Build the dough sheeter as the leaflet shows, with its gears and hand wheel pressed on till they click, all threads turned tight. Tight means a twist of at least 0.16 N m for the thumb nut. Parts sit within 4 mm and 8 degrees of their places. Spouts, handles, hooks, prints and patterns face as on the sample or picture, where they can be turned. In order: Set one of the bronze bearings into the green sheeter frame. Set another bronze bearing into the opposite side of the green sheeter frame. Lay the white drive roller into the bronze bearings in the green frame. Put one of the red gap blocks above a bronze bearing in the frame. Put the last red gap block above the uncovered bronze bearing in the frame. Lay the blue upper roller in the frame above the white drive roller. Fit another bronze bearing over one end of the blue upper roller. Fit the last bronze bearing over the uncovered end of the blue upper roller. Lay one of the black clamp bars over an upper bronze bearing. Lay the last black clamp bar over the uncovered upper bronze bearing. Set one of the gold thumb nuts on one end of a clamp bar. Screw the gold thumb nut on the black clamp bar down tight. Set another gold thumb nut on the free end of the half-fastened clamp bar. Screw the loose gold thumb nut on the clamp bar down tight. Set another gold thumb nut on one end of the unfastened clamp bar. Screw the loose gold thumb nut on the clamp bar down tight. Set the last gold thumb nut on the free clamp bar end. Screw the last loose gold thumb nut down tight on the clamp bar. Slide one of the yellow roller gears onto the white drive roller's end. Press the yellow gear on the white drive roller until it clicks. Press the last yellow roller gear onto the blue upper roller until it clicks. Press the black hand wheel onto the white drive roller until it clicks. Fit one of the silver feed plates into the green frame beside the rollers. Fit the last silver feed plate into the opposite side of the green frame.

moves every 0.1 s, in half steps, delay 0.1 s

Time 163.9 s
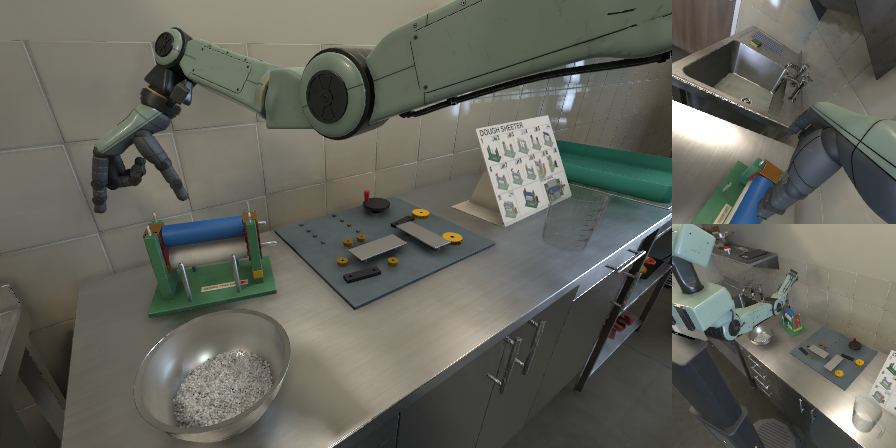C527 R412556388505600495406503466079t519490648i520623649m508553590r487548580e507511359

R524478522503514495500t500511500i500491501
R542478534506522492500t500511500i500490501
R559498544509528491500t500511500i500489500
R570518549511532491500t500510497i500489500
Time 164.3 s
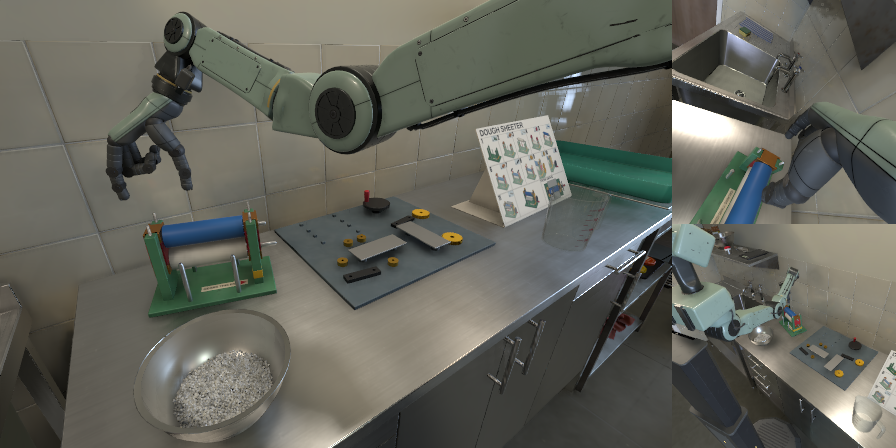C527 R419552394508600497403507478058t520505649i520612650m508553590r487548580e509515359

R582528548511536491500t501511490i500489496
R588528545512538494500t502511483i500490491
R593526538512538494500t502509483i501490485
R596522531512540494500t501506489i502491484
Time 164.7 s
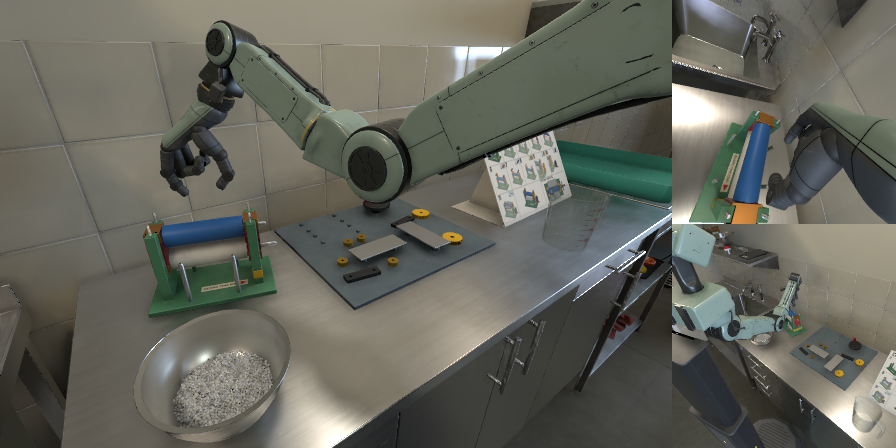C527 R437558405513599503401512507035t521520636i520597644m508553590r487548580e519532358

R599516526511542495500t500506496i502491490
R601514520510542497500t500505499i501496496
R603512514508540499500t500503500i500497499
R603512506508540499500t501500500i501496500
